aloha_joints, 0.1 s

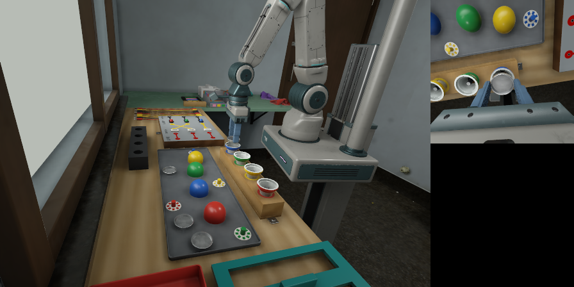R joints -7 10 4 144 -2 27 8, 345 57 114, -1 0 -100, 9 -100 0, 47. Torso joints 497. Camera 525 828 408, -13 -91 -39, -99 11 8
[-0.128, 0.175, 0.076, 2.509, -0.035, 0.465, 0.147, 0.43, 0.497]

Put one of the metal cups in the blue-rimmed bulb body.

[-0.129, 0.204, 0.072, 2.514, -0.041, 0.432, 0.151, 0.38, 0.497]
